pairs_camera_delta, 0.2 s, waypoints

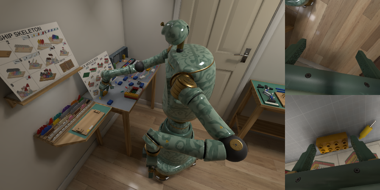R -352 -24 1292, -27 68 69, -44 55 -71, 76. L 45 348 711, 0 79 61, -10 61 -79, 110. Base. Camera 792, 0 -79 -61

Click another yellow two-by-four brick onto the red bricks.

R: position x=+0 y=+1 z=+2 rotation rx=+0.0 ry=+0.0 rz=+0.1 | L: position x=+0 y=+0 z=+0 | base forward=+0 left=+0 turn_left=+0.0
